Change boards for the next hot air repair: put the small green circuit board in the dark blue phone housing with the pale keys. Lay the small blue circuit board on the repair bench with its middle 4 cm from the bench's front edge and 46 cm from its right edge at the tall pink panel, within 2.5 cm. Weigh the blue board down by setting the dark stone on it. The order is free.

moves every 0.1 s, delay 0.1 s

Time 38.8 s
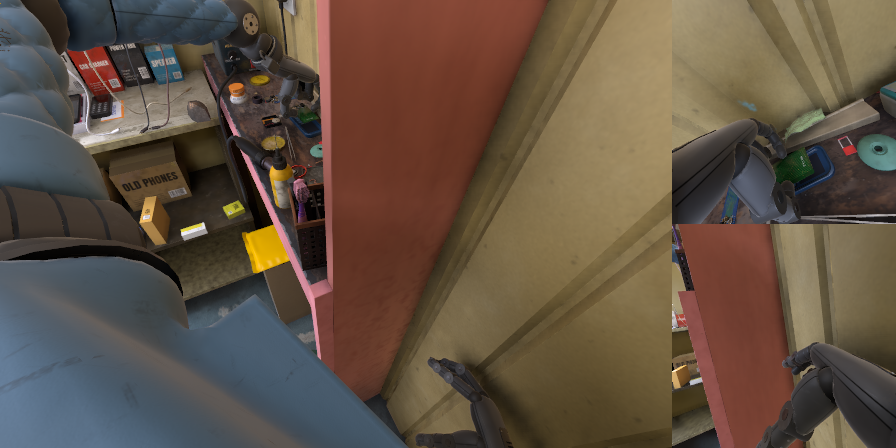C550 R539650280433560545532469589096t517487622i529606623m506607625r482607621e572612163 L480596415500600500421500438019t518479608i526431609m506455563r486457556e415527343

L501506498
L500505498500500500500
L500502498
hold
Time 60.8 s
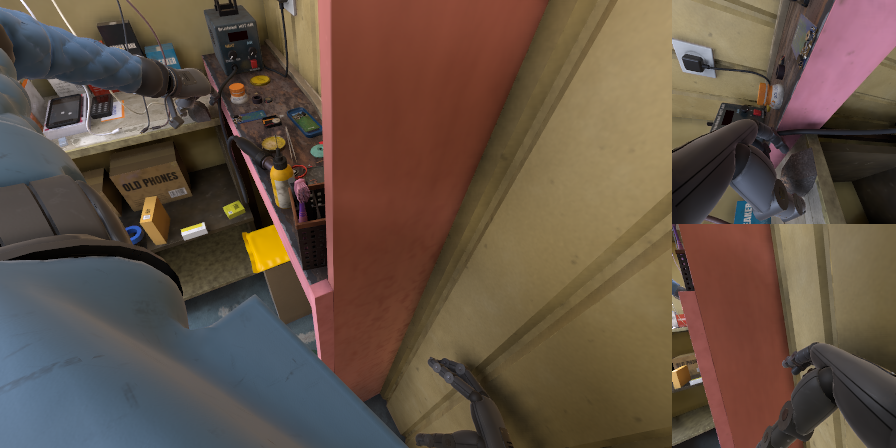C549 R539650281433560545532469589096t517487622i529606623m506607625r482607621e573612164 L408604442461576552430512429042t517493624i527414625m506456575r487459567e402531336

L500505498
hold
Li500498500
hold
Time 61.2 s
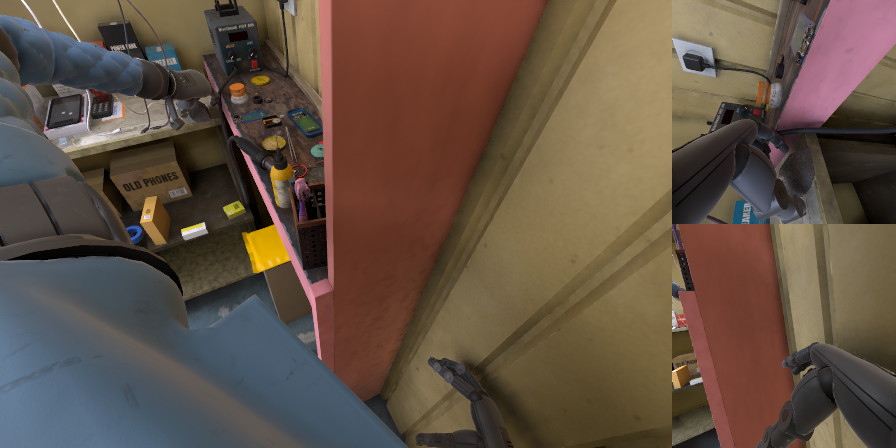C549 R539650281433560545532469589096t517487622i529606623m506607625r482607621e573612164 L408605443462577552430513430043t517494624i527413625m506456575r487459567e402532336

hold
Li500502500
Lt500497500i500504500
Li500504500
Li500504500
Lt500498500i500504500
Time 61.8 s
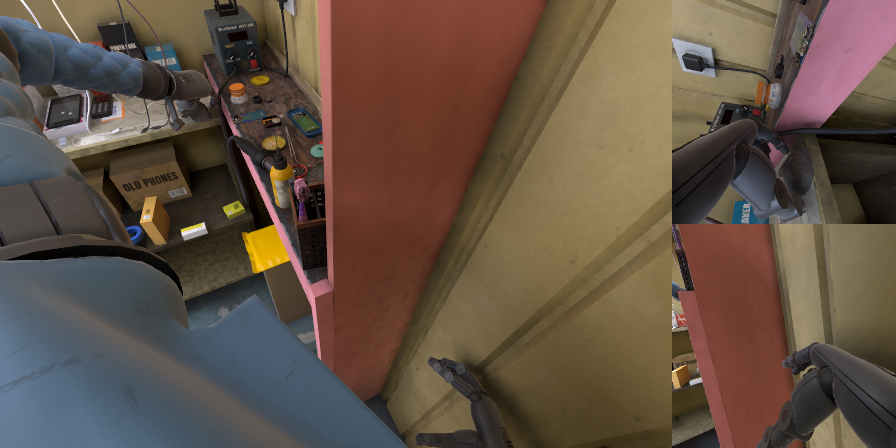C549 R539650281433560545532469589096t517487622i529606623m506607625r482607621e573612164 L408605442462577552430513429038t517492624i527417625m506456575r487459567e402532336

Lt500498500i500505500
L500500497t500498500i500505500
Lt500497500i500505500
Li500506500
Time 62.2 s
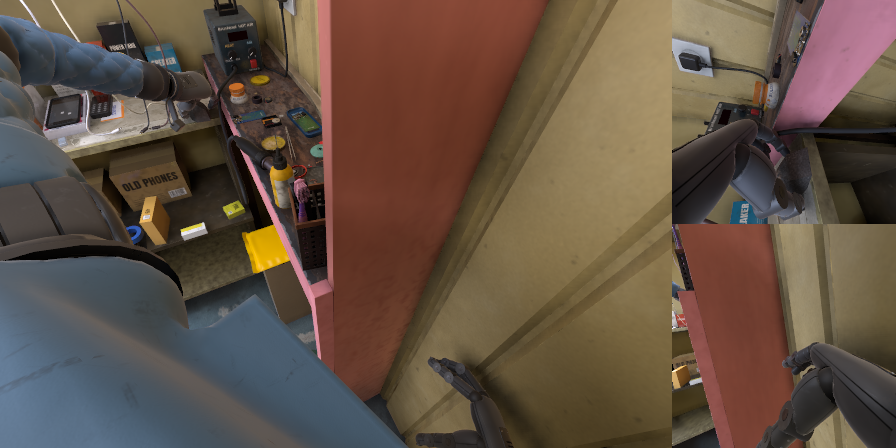C549 R539650281433560545532469589096t517487622i529606623m506607625r482607621e573612163 L408606442461577551430512429033t517489624i526423625m506456575r487459567e402532335

Lt500497500i500506500
Lt500497500i500506500
Lt500496500i500501500
Lt499500500
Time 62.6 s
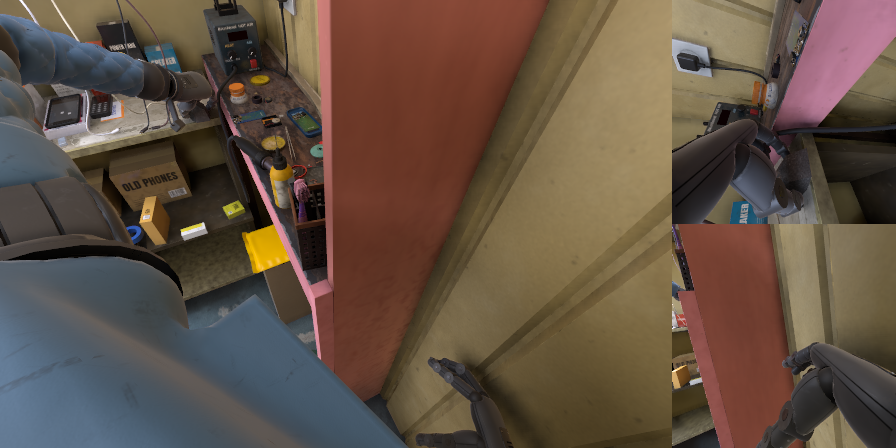C550 R539650280433560545532469589096t517487622i529606623m506607625r482607621e573612163 L408606442461577551430511429028t517487624i526428625m506456575r487459567e402531335

Lt500494499i499508498m500500499r500500499
Lt501487498i499516496m500500497r500500497
Lt501481497i498520494
Lm500500497r500500497
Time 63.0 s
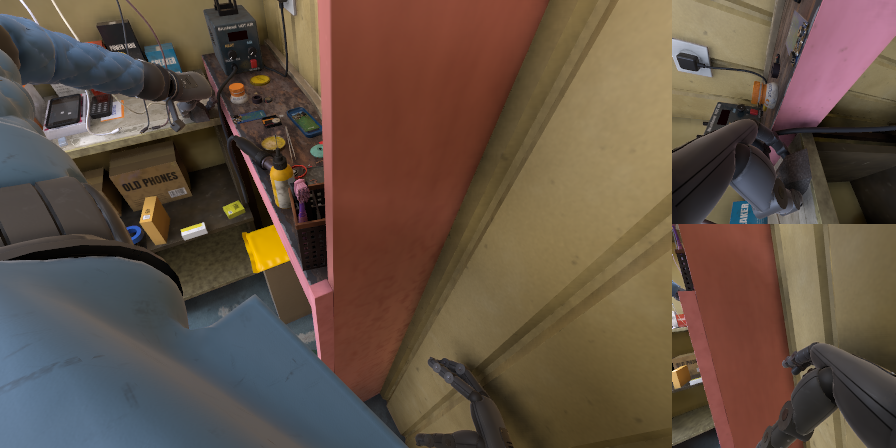C550 R539650280433560545532469589096t517487622i529606623m506607625r482607621e573612163 L408606442461577551430511429026t516485623i526430625m506456572r487459565e402531335

Lt502480497i498519495m500500497r500500497
Lt503480497m500500497r500500497
Lm500500497r500500497
hold
Lm500500497r500500497
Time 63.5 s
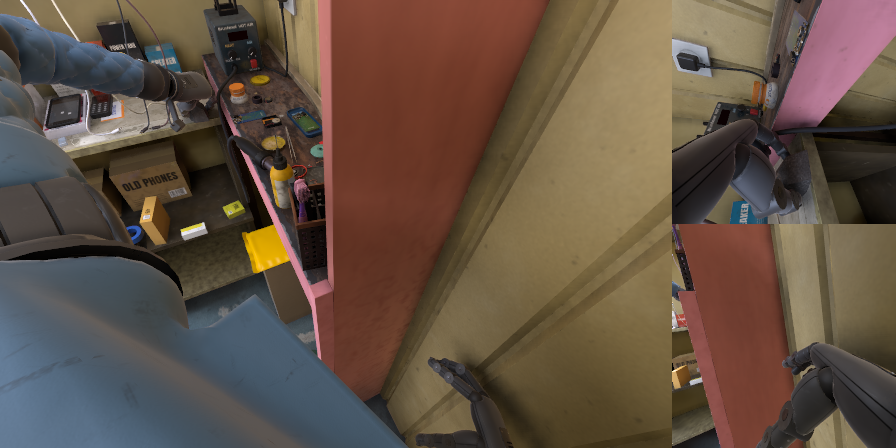C550 R539650280433560545532469589096t517487622i529606623m506607625r482607621e573612163 L408606442461577551430511429026t515486624i526431625m506456568r487459560e402531335

hold
Lm500500497r500499498
L500496498
hold
Lt504480497m500499498r500499499
hold
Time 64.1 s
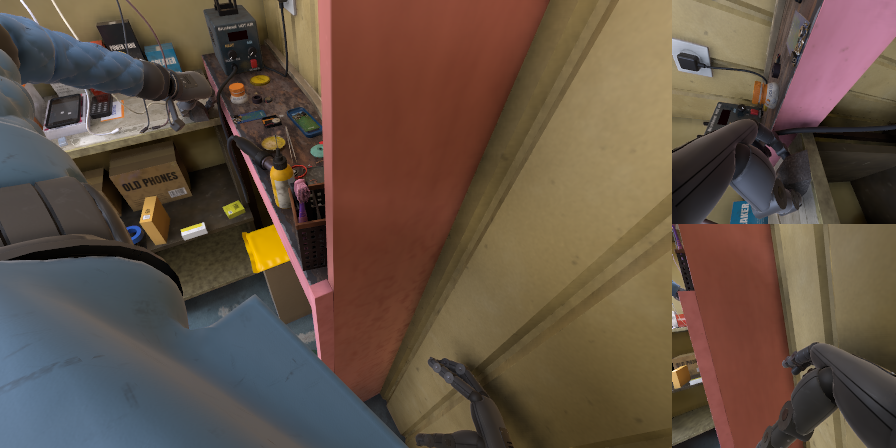C550 R539650280433560545532469589096t517487622i529606623m506607625r482607621e573612163 L408606442461577551430511429026t515486624i526431625m506456565r487458558e402531335

hold
L501493497
L501487496
L503478494
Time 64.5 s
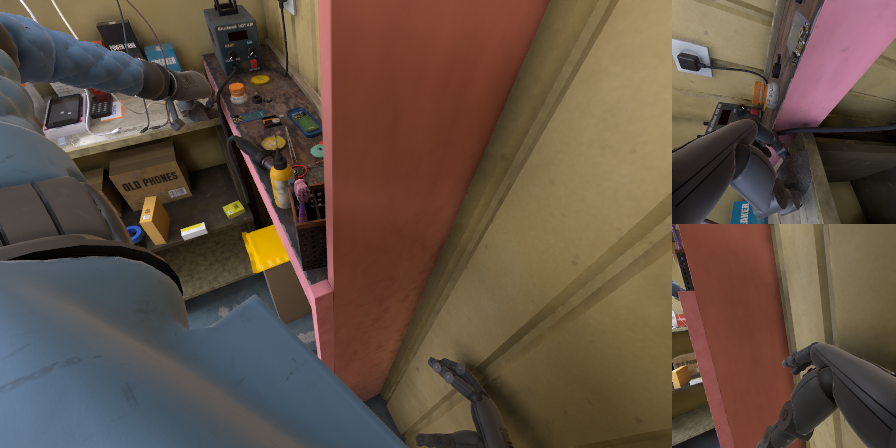C550 R539650280433560545532469589096t517487622i529606623m506607625r482607621e573612163 L408605441461577551430511429026t516486624i526431625m506455563r486458557e402529335

L506470489
L512469479
L517472469
L525478466500504500500e494471482
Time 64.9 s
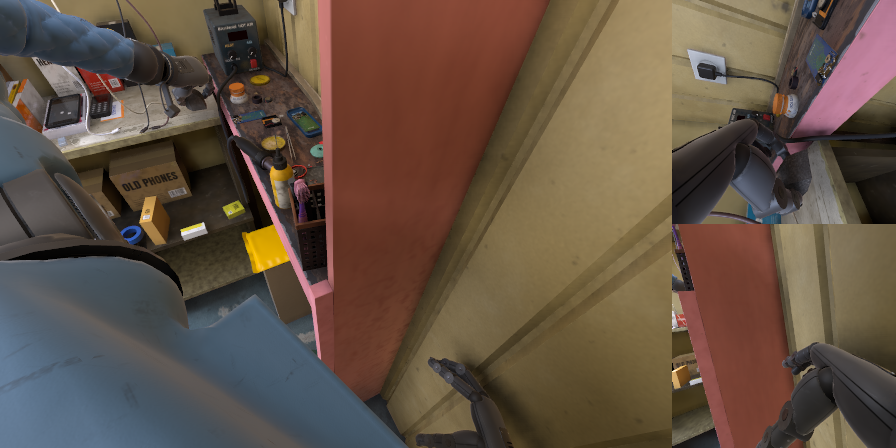C550 R539650280433560545532469589096t517487622i529606623m506607625r482607621e573612163 L412594435461576551430511429026t516486624i526431625m506455563r486458557e400516329

L533483469500509500500e496478485
L537490479499513500500e498491493
L538495490499516500500e500501500
L537498496500518500500e502506505
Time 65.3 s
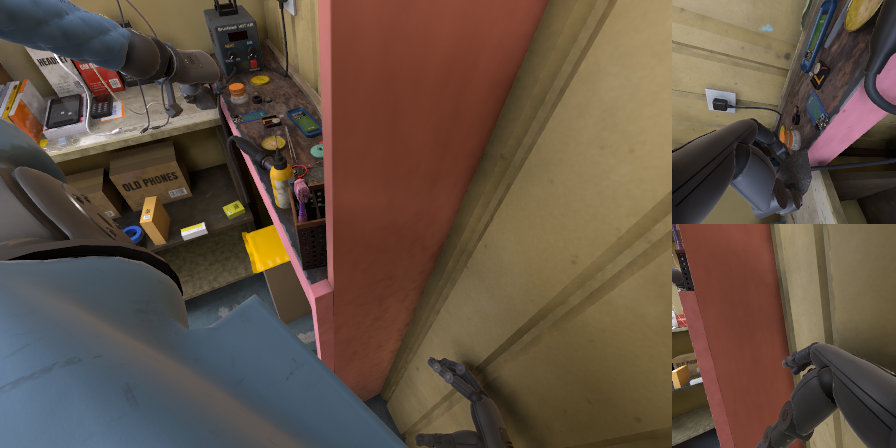C549 R539650281433560545532469589096t517487622i529606623m506607625r482607621e573612164 L427588425469577556420511440026t516486624i526431625m506455563r486458557e398511325

L536499497500518500500
L534499497500517500500
L531499497500516500500
L523503497500512500500
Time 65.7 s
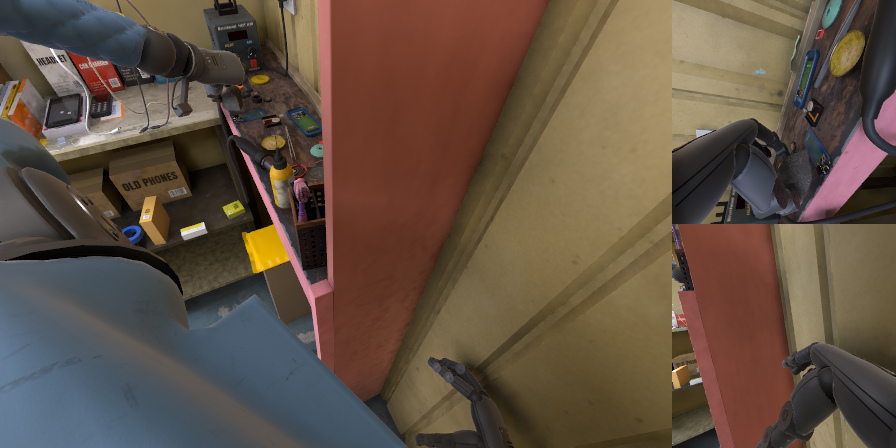C549 R539650280433560545532469589096t517487622i529606623m506607625r482607621e573612163 L443589425484577562408511463026t516486624i526431625m506455563r486458557e400514328

L515508498500508499500
L507511498
L502511498
L500508498
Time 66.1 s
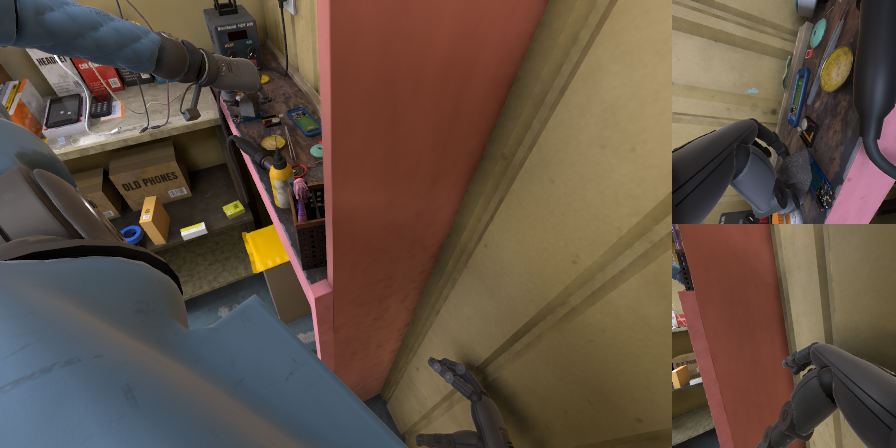C550 R539650280433560545532469589096t517487622i529606623m506607625r482607621e573612163 L449593425491577563404511473026t516486624i526431625m506455563r486458557e399519330

L500505498
L500501498
hold
hold
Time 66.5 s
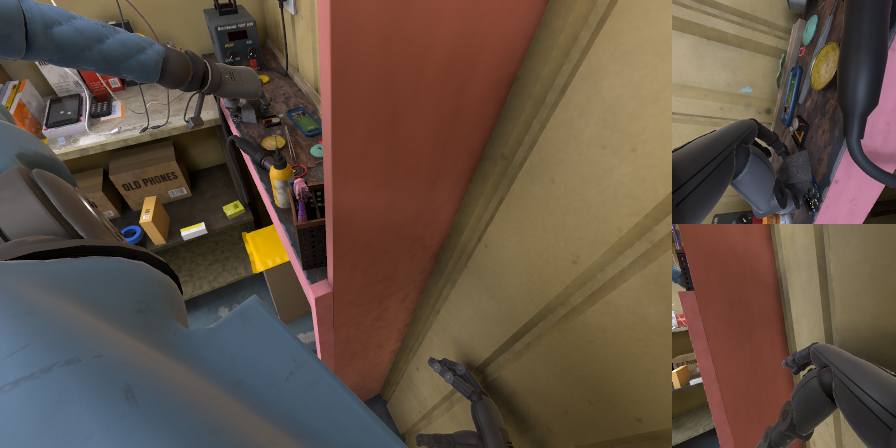C549 R539650280433560545532469589096t517487622i529606623m506607625r482607621e573612163 L449596425491577563404511473027t516486623i526431625m506455563r486458557e399521331

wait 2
L500499498t502488498i499511497
Lt501498500i500502500
Lt500501500i500499500
Lt500501500i500499500
Lt500502500i500498500
Lt500502500i500498500
Lt501507500i501490500m500501503r500501503
Lt501509500i501487500m500502507r500501505
Lt502509500m500502508r500501505
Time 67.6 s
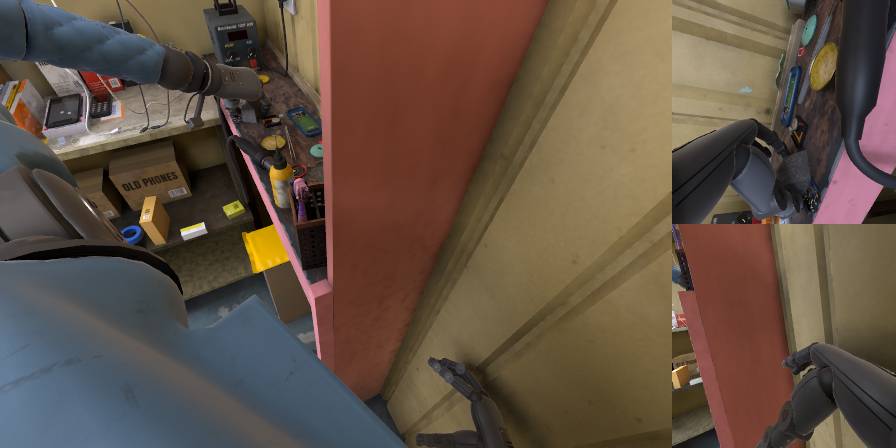C549 R539650280433560545532469589096t517487622i529606623m506607625r482607621e573612163 L449596425491577563404511473036t516491624i526423625m506456565r487458558e399521331

Lt502507500m500501507r500501506
L500497498m500499505r500501505
L500493497
L501488495m500499502
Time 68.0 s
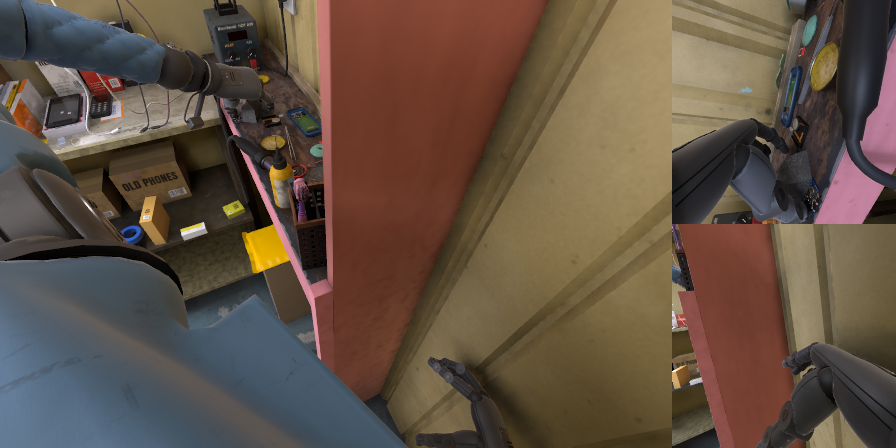C549 R539650280433560545532469589096t517487622i529606623m506607625r482607621e572612163 L449595424491577563404511473047t517499624i527415625m506457573r487460565e399520330

L502482492t500497500r500500501
L502476488t499495500
L501468482t499494500
L500462476t500495500
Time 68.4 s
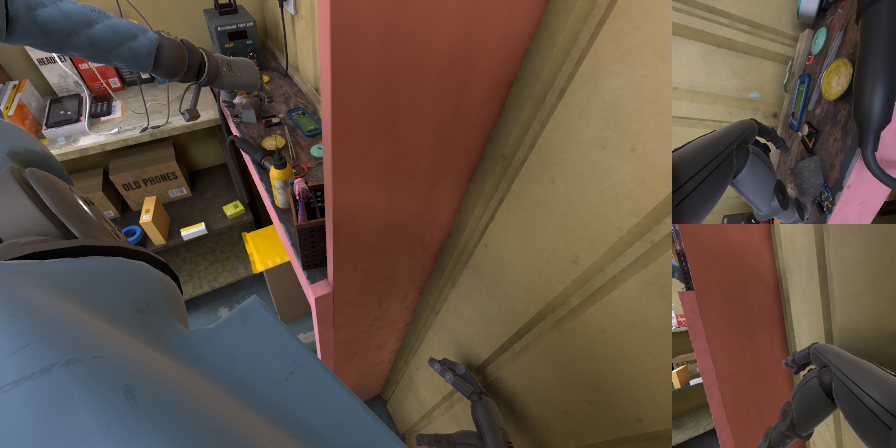C550 R539650280433560545532469589096t517487622i529606623m506607625r482607621e573612163 L450587421491577563404511473045t517497624i527415625m506456575r487460567e399511326

L497460471t500497500
L495462469
L494467471
L494474476
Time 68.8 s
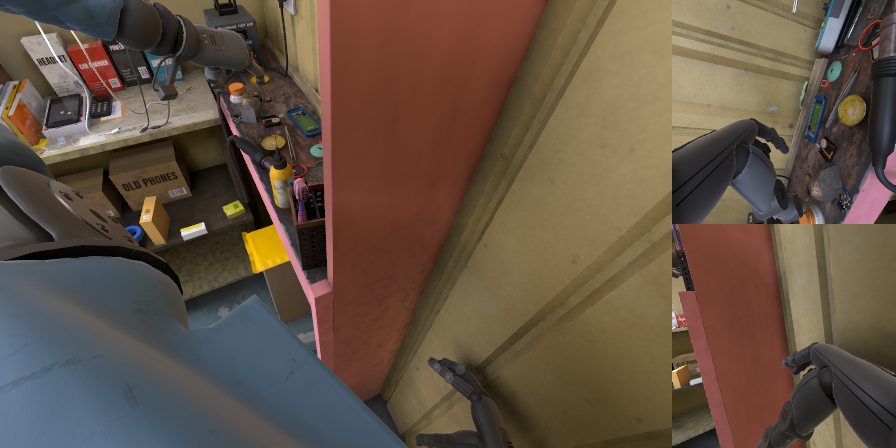C549 R539650280433560545532469589096t517487622i529606623m506607625r482607621e573612163 L448571409491577564404512473041t517493624i527415625m506456575r487460567e397497313

L496482484
L498489490
hold
hold
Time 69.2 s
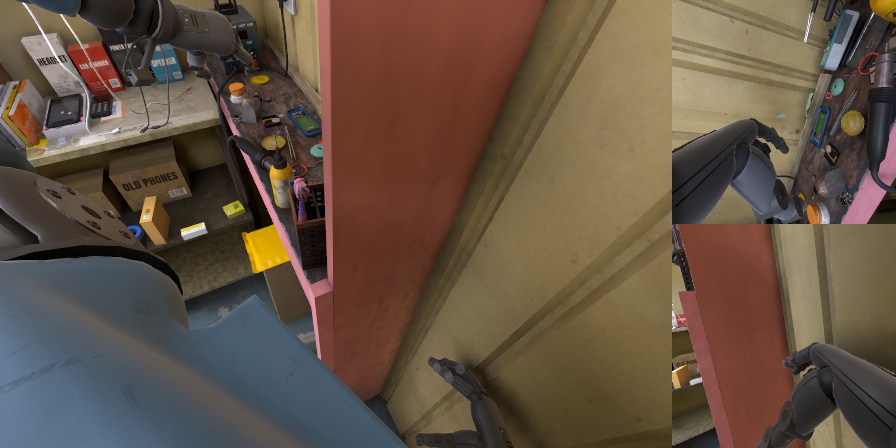C549 R539650281433560545532469589096t517487622i529606623m506607625r482607621e573612164 L447564403491577563405512473041t517493624i527415625m506456575r487460567e397493307

hold
hold
L500498498
hold
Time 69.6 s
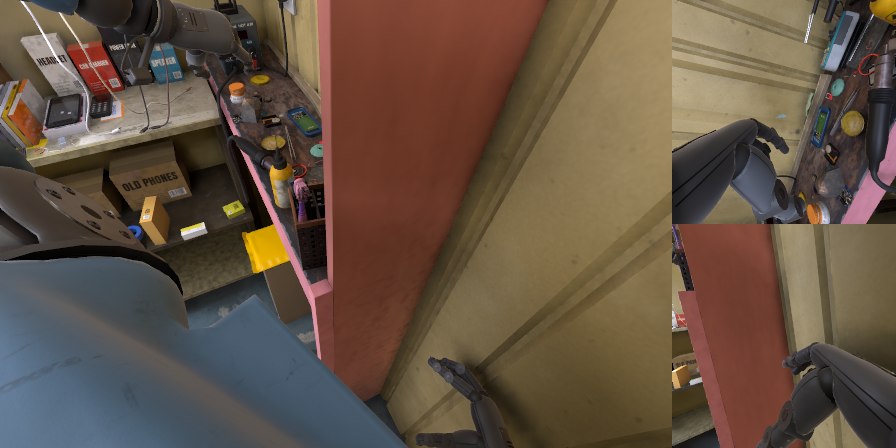C549 R539650281433560545532469589096t517487622i529606623m506607625r482607621e573612163 L447565403491577563404511473041t517493624i527415625m506456575r487460567e397493307

hold
hold
hold
hold
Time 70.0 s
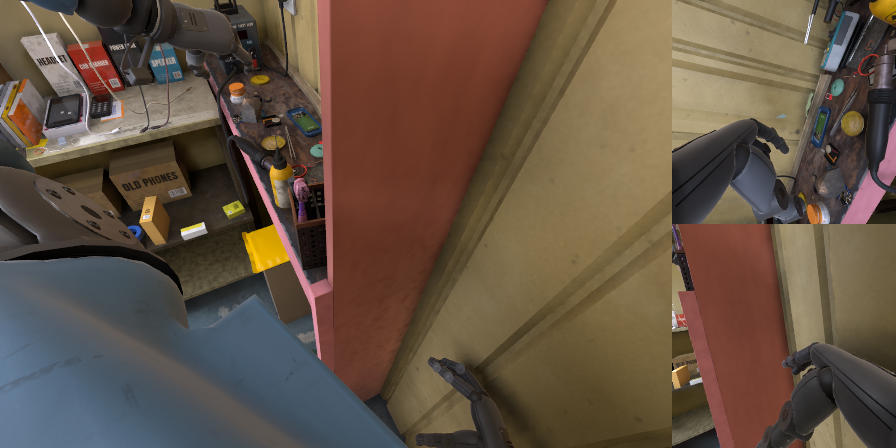C549 R539650281433560545532469589096t517487622i529606623m506607625r482607621e573612163 L447565403491577563404511473041t517493624i527415625m506456575r487460567e397493307

done
